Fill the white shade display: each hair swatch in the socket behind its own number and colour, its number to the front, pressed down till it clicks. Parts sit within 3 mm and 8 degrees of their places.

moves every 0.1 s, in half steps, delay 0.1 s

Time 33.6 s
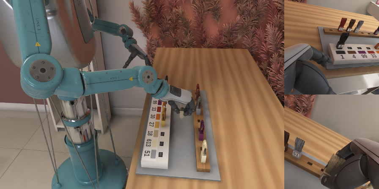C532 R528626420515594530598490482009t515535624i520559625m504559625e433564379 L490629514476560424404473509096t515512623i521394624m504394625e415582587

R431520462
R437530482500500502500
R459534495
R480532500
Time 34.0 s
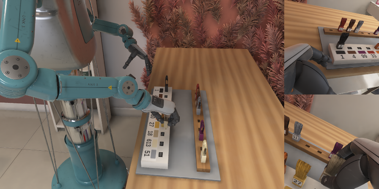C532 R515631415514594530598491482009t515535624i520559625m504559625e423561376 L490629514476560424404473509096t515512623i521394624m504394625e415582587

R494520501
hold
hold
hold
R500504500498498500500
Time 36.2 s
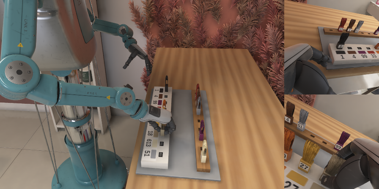C532 R514639415513595529598491484009t515535624i521559625m504559625e423565378 L490629514476560424404473509096t515512623i521394624m504394625e415582587

Rt500499500i500501500m500501500
R500496498t500499500i500501500m500501500
R498482496t500499500i500502500m500502500
R497462494t500498500i500502500m500503500
R499436490t500495500i500506500m500506500e502456464
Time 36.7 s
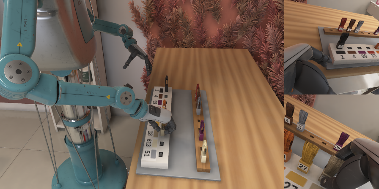C532 R514636414513595529598491484013t515533624i521561625m504561625e423562376 L490629514476560424404473509096t515512623i521394624m504394625e415582587

R500420486t500493500i500508500m500507500
R506424487t500494500i500506500
R517440492
R541460491502500500500
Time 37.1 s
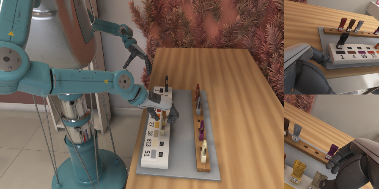C532 R515621412513595529598491484027t515526624i521568625m504568625e425552369 L490629514476560424404473509096t515512623i521394624m504394625e415582587

R565476488
R582492482502502498500
R588506479
R586516477
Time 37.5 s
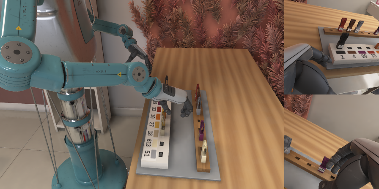C532 R529617409514594530598491483028t515525624i521569625m504569625e436554371 L490629514476560424404473509096t515512623i521394624m504394625e415582587

R580522478
R560524482500502498500
R539520489
R517512494
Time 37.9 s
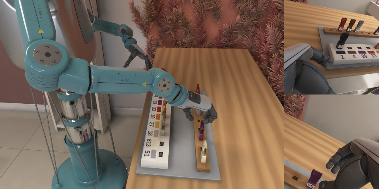C532 R544621405514594530598491483028t515525624i521569625m504569625e447557377 L490629514476560424404473509096t515512623i521394624m504394625e415582587

hold
hold
hold
R503516506
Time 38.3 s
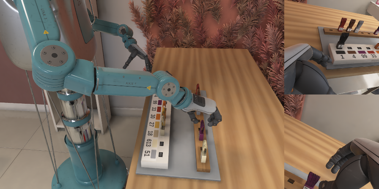C532 R546622404515594530598490482028t515525624i521569625m504569625e447558378 L490629514476560424404473509096t515512623i521394624m504394625e415582587

R507532511502500500500t500502500i500497500m500497500
R508550517t501505499i500497499m500498499
R508562519t500502500i500498500m500498500
R506562519t500504499i500497499
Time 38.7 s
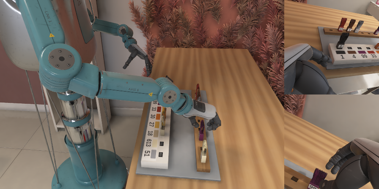C532 R547632408515594531598490482023t515528624i521566625m504566625e450562384 L490629514476560424404473509096t515512623i521394624m504394625e415582587

R504552516t501509498i500494499m500497499
R501538510t500502500i500497500m500496500
R501526506t500501501i500498501m500496500
R500514502i500498501m500497501
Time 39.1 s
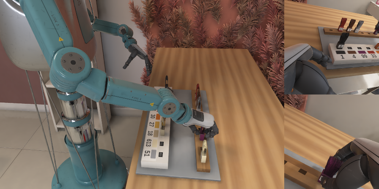C532 R548641410515594531598490482016t515532624i521562625m504563625e453566389 L490629514476560424404473509096t515512623i521394624m504394625e415582587

R500504500t500502501i500496500m500496500
Rt500503500m500496500
R500496500t500505499i500496499m500498499
R498480500t501513495i500492497m500497498
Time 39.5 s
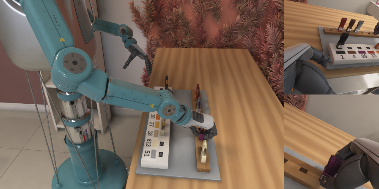C532 R548641410515594531598490482012t515533624i521559625m504559625e453566389 L490629514476560424404473509096t515512623i521394624m504394625e415582587

R494460503t502521492i499487495m500494497
R479444509t502521491i499486494
R464436519t502520492m501493497
R452446538
